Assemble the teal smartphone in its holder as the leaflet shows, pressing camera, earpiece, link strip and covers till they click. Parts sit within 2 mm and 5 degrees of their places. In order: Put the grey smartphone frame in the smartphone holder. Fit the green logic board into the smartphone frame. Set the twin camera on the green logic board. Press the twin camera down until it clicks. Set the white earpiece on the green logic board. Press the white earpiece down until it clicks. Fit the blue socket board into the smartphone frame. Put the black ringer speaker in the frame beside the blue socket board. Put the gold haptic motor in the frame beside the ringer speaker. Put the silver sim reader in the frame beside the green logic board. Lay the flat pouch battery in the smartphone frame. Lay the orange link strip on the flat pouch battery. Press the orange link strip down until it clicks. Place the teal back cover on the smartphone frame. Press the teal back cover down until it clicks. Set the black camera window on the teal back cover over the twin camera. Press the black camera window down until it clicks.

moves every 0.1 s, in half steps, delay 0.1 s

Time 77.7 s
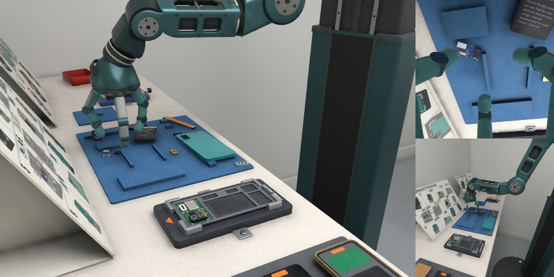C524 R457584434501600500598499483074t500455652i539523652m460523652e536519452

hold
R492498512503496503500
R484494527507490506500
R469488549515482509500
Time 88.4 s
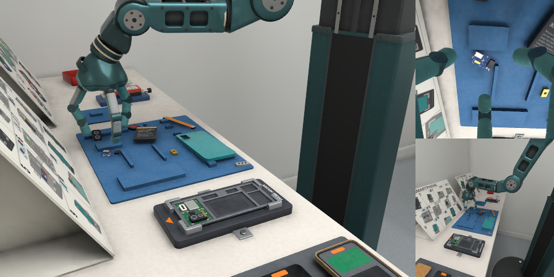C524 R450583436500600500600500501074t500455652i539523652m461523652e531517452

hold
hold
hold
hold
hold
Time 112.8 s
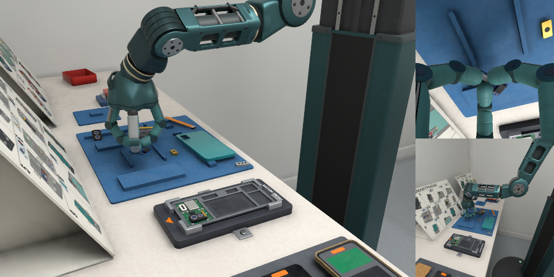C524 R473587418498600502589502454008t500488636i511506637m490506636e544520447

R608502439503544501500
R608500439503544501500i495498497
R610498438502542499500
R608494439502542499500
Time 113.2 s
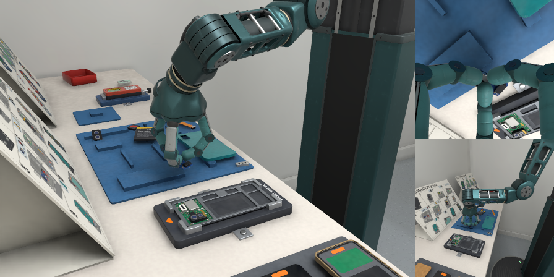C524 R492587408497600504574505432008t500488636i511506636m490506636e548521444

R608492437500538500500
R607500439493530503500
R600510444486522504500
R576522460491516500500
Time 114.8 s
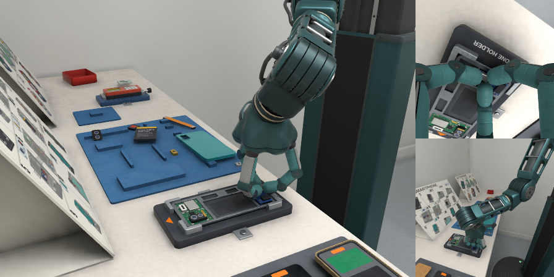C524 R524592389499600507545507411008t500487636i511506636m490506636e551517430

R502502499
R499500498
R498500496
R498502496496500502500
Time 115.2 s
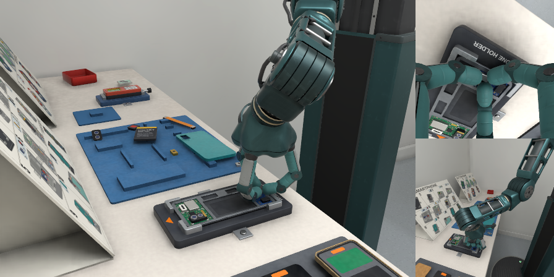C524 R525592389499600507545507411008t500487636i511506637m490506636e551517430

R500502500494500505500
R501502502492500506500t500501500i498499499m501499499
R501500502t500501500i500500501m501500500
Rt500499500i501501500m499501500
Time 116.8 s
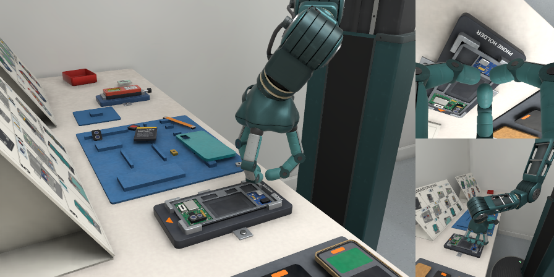C524 R525585389493599490552495415013t500485636i513508637m488507636e555521443

hold
R500500500500500500500
R492498508t500494500i505503500m495503500
R481498522t500489500i509505500m490506500
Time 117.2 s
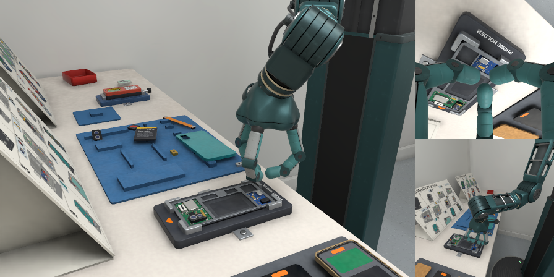C524 R524585389493599489552494415013t500485637i513508636m488507636e556521444

R460498542501500502500t500484500i514508500m486508500
R439496564t500484505i515509507m484509507
R425496582503500503500t500484511i513508512m486508512
R419496589504500505500t500485515i511506514m487507514
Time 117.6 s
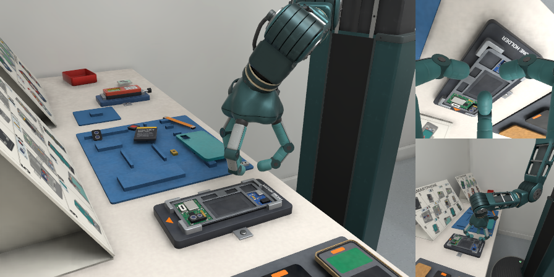C524 R517584396493599489552495415042t500470638i525515637m475514638e556522449

R416496588504498505500i509505510m491505510
R416496588504498505500
R416494588504500505500t500499501
R417494589505500506500
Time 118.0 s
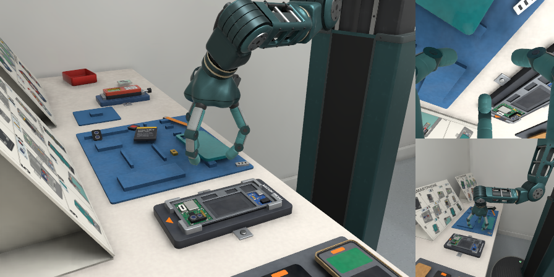C524 R500583415491599491553497415073t500455653i538522652m461522652e557523455

R416494588505498506500
R415496590505498506500
R415496588505500506500
R415496588505500506500
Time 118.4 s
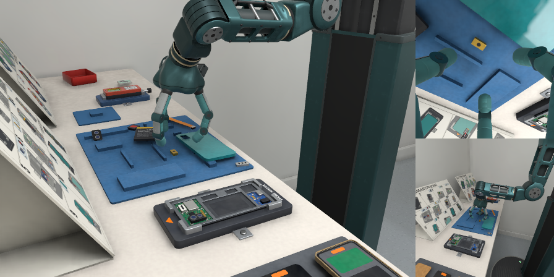C524 R481582435488599494554502416074t500455652i539523652m461523652e554523456

R415494588
R415494588504500505500
R416494586504500505500
R417496585504498505500
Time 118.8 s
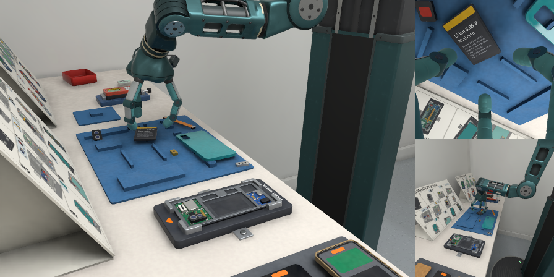C524 R466581451486599496554504416074t500455652i539523652m461523652e547522456

R429496576504498505500
R447496554
R468496532
R486498513
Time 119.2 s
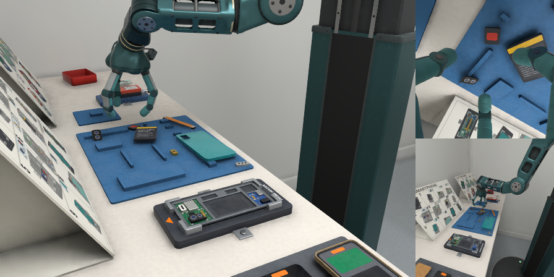C524 R451581467483599498555507417074t500455652i539523652m461523652e535519458

hold
hold
hold
hold
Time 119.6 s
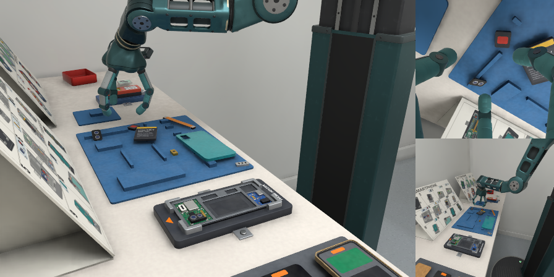C524 R450580468483599498555508417074t500455652i539523652m461523652e535519458

R506516499500500504500t500506493i494497492m505497493
R513534499501500506500t500510488i489494485m510494486
R522556499500500511500t500512485i489494485m511494485
R524564500499500513500t500511490i491495491m509495490
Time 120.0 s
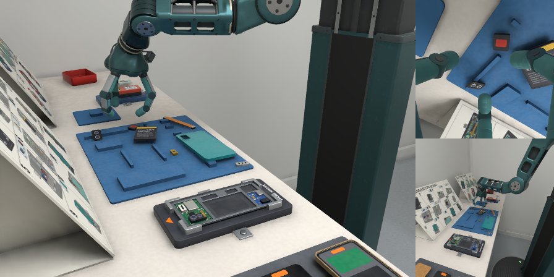C524 R451585468480598498554510417056t500463644i530518642m469518643e538520458

R520556500498500510500i492496497m508495496
R506532499t500504499i496498500m503498499
R500514500t500503500i496498500m504498500
R498504501t500499502i499499499m501499499
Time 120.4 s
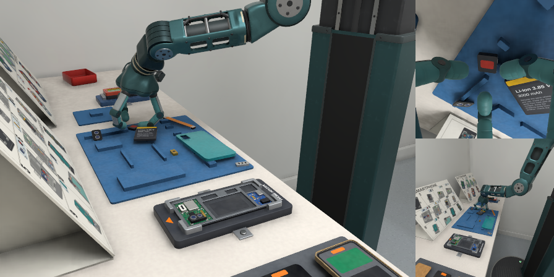C524 R454594468475597498554512417038t500472637i523513637m477513637e541521458

R493500503t500499501i492495496m509495496
R490500507t500503499i499500500m501499500
R486500508
R485500507
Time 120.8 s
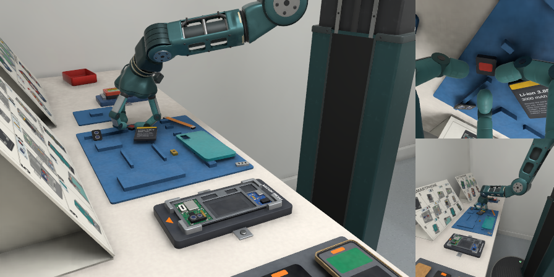C524 R453595469475597498554512417030t500473637i518511635m481511635e539520459

R485500507i503502502
R485502507
hold
R497498503502502499500i503502502
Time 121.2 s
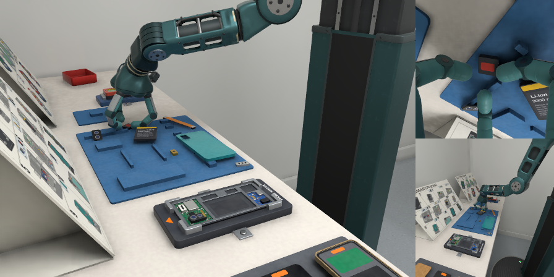C524 R450595470475597498554512417031t500476636i520511635m479512636e537520459

R500480504502502490500
R501462506502500479500i500500501
R505456511501500467500t500502499i496498498m503498498
R511464515502500460500t500501500i498499499m501499500
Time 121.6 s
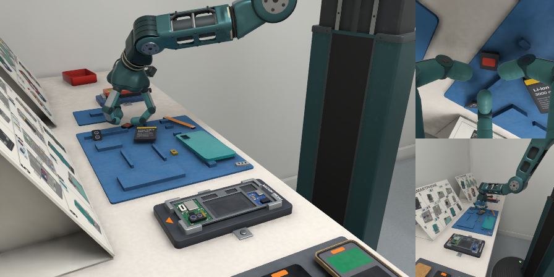C524 R450591471481598499554509416033t500476636i522513637m479512636e534519459

R509478511500500471500t500502500i497498498m503498499
Rt500500501i500500501m499500501
hold
R500498500
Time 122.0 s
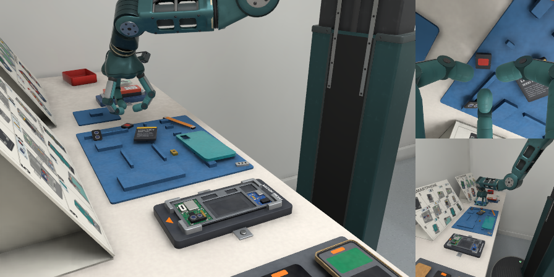C524 R452586473500600499555499416028t500477636i520511636m481511636e527516459

hold
hold
R498512501502502499500
R498526501502506499500
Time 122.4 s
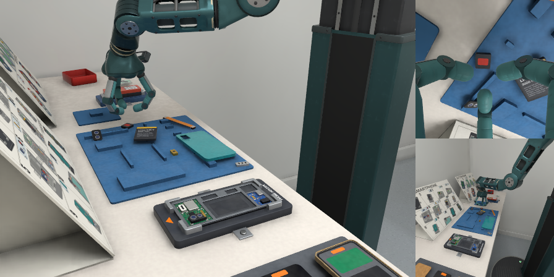C524 R452586473500600499555499416030t500477637i520512637m480512636e526516459

R498538501500508500500
R498542501500508500500
R498536501
R500524500
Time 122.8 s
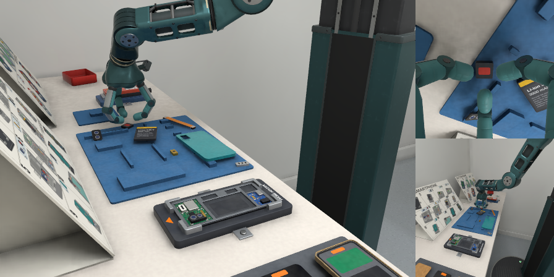C524 R452594473501600500550500414030t500477637i520512637m480512636e522514459

hold
R500502500
R500500500
Rt500503500i497498500m502499500
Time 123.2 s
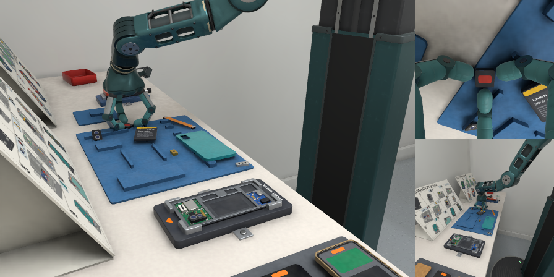C524 R452596473500600500550500414030t500477637i520512637m480512636e522514459

Rt500505500i495497500m504498500
hold
Rt500504500i495497500m504497500
Rt500499500i499500499m504497500
Rt500500499i498499499m501500500
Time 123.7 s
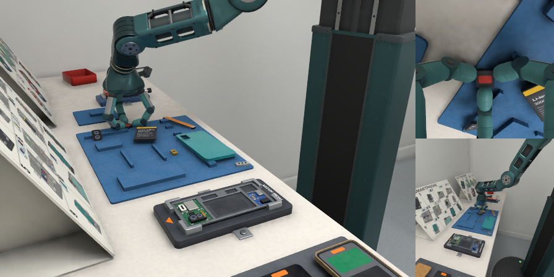C524 R452596473500600500550500414022t500481637i517510638m484509637e522514459

Rt500502498i495497497m503498498
Rt500504497i494497496m503498497
Rt500503498i495497497m502499498
R500502500m503498498
hold
Rt500504498i495496497
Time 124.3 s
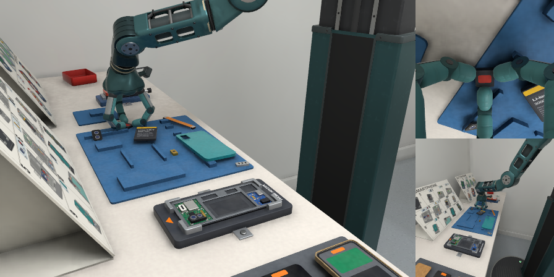C524 R452596473500600500550500414022t500480637i517510637m484509636e522514459

R500504500m504498498
hold
Ri494496496
R500500500
R500488500500502500500
R505474496500510500500
R519458474501536502500
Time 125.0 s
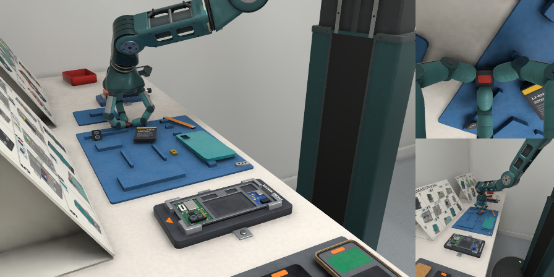C524 R452594473501600500549500413022t500480637i517510637m484509636e522514459

R542452451501566502500
R558462433502586499500
R562476424502594499500
R562488424503596501500
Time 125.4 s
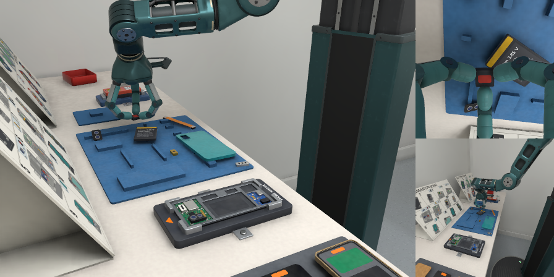C524 R461586463500600501504501400022t500480637i517510637m484509636e525516455

R559492430500592504500
R556494438487578521500i495495496
R555496442477564541500i495495496
R556496449472564545500i495495496
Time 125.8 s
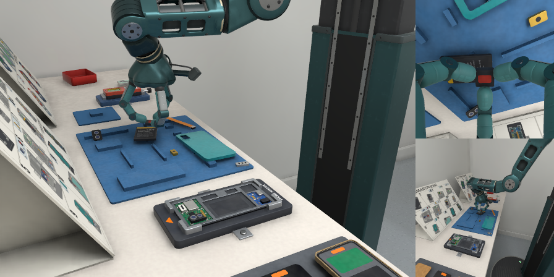C524 R473585448484599497444489418022t500480637i517510637m484509636e536519453

R554496450466574537500i495495496m504497497
R546498451464584523500i495495496m504497497
R540502452465588509500i495495496m503497497
R535502451468588497500i495495497m503497498
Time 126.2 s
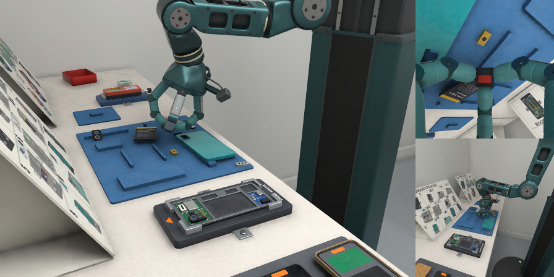C524 R482584439463592492417463458022t500480637i517510637m484509636e550522456

R535502451470588487500i495495497m503497498
R539500450475588474500i495495497m503497498
R542500446481586462500i495495496m503497498
R543502439495582454500i495495496m503497498
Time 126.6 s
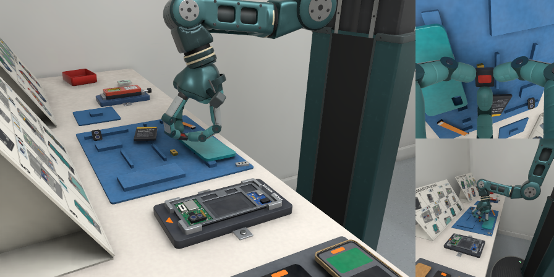C524 R490584429470595497406471521022t500480637i517510638m484509636e553523457

R546506431507576447500i495495496m503497498
R551508427508578459500i495495496m503497498
R555508427503588483500i495495496m503497498
R562508428503594501500i495495496m503497498
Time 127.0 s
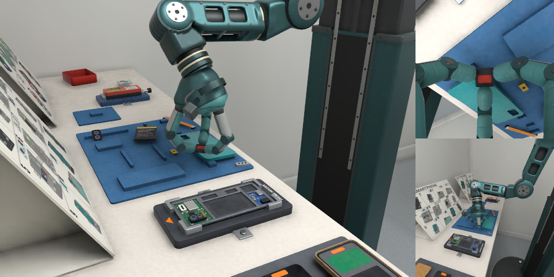C524 R501586416501600509428495569022t500480637i517510638m484509636e546521453

R566508427501596506500i495495496m503497498
R563508426501590508500i495495496m503497498
R560510427501582508500i495495496m503497498
R545516438499560507500i495495496m503497498
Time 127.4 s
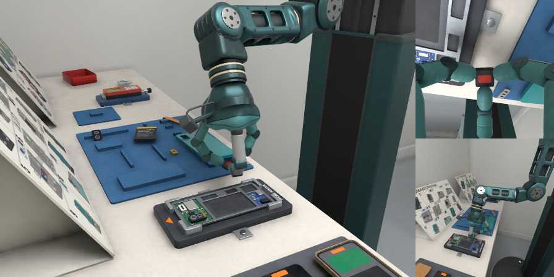C524 R514587401503599511484490598022t500480637i517510638m484509636e557523457

R531524458497536503500i495495496m503497498
R516520477499516503500i495495496m503497498
Ri495495496m503497498
R500502500498502501500i495495496m503497498
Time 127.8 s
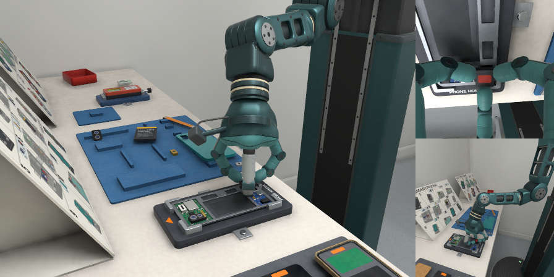C524 R520591393503599510508490599022t500480637i517510638m484509636e559523458

Ri495495496m503497498
Ri495495496m503497498
Ri495495496m503497498
Ri495495496m503497498
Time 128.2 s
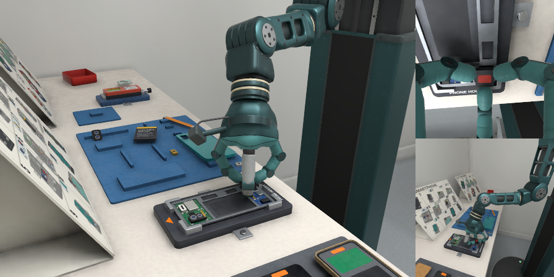C524 R520591393503600509508491599022t500480637i517510638m484509636e559523458

R500502500501498502500i495494496m503497498
R500506500i495494496m502497498
R500506500501500502500i495494496m502497498
R500504500i495494496m502497498
R501502497i495495496m503497498
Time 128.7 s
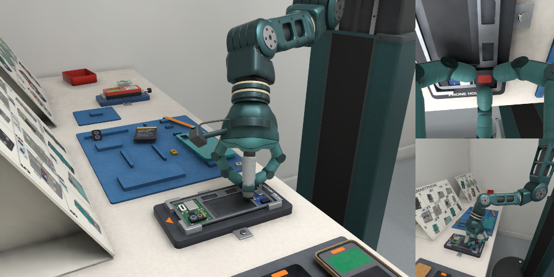C524 R520592393501600510508490599022t500480637i517510638m484509636e559523458

Ri495495496m503497498
R498500496i495495496m502497498
R499500498496500500500i495495496m502497498
R498500501490500502500t500503498i496496497m502497498
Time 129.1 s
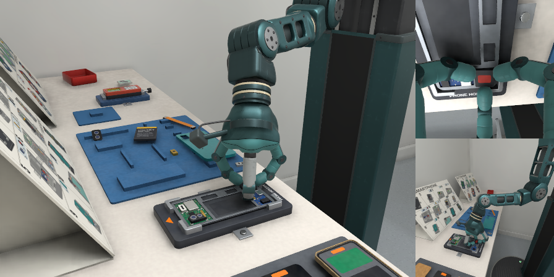C524 R520592393501600510508490599022t500480637i517510637m484510636e559523458

Rt500501499i498498499m502498499
R500500500496500502500t500499500i501500500m501500500
Rt500498500i502501500m499500500
Rt500497500
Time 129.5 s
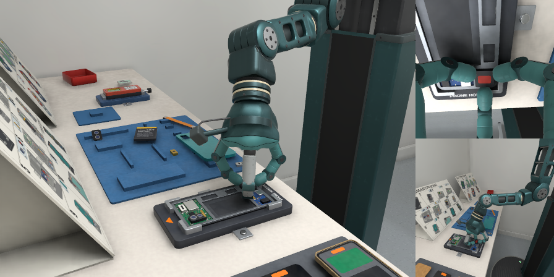C524 R520592393500600505508495600023t500480637i517510637m483510637e560523460

Rt500497500i503502500m498501499
Rm498501500
Rm498501500
hold
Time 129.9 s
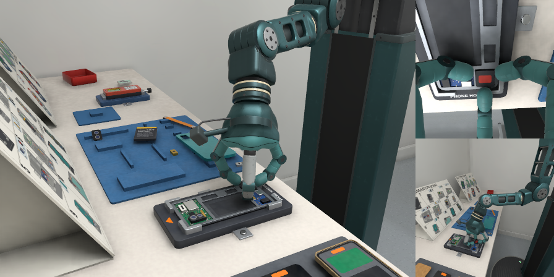C524 R520592393500600505508495600028t500477637i520511637m481511636e560523460

R500496500
R500490500t500501500
R500480500
R501472502
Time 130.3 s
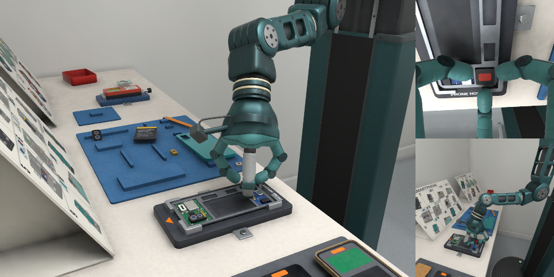C524 R520590393500600505508495600029t500477637i520512637m481511636e560523460

R500468500
R500470500
R500480500
hold
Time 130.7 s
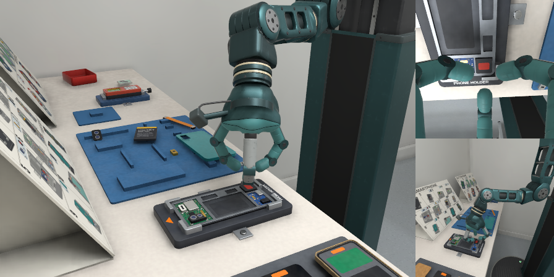C524 R520584393500600505508495600029t500478637i520512637m481511636e561523460

hold
hold
R490500513500506500500t500504500i496498499m503498500
R475500528500516500500t500505498i493496496m506496497
R456502554498532501500t500502500i498499500m502499500
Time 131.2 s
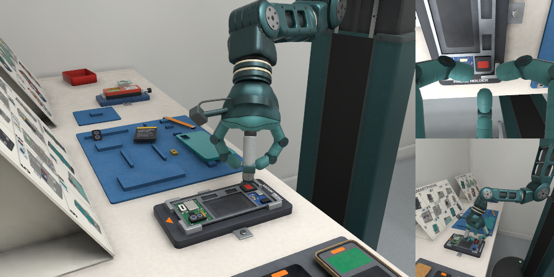C524 R519584394500600505509495599028t500478637i520511637m481511636e561523461

R439502575497546503500t500503498i495497497m505497497
R429502586497558503500t500509494i488493492m512493492
R428504589499564503500t500501499i498499499m502499499
R428502589499568503500t500498502i503502503m496502503
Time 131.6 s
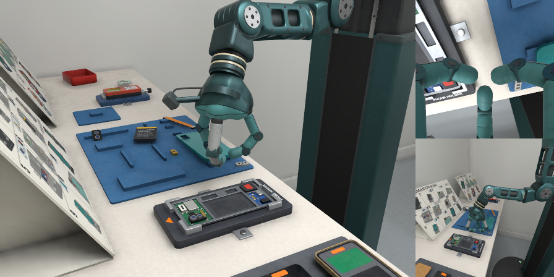C524 R508585407501600503538497592013t500484634i512507633m488507633e565523464

R426502590499566503500
R428502589499562503500
R430504584499556503500t500499501
R446502566501540502500
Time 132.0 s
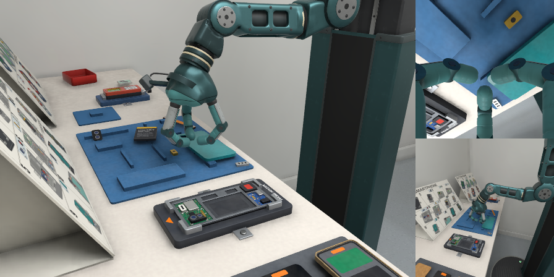C524 R493585425501600501575499566018t500482636i515509636m485509636e567523462

R463502545501526502500
R481500522
hold
hold
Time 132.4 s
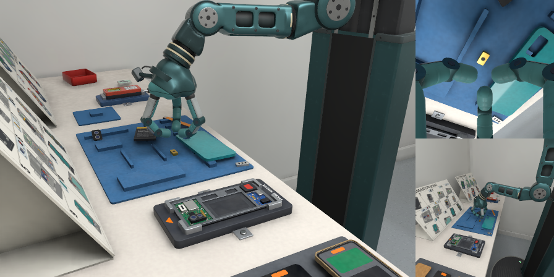C524 R485586435501600500587500548019t500482636i515509636m484509636e564523461

R502500499500500500500
R500502500
R500512500
R500526500
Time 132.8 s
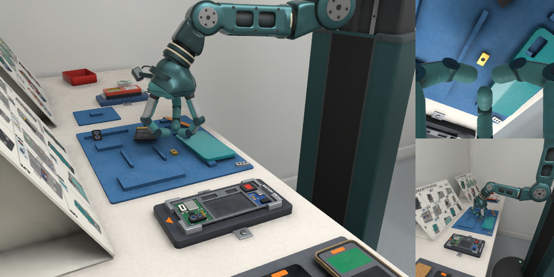C524 R485586435500600500587500548019t500482636i515509636m484509636e564523460

R500538500
R500544500500502500500
R500536500
R500522500t500503500i498499500m502499500
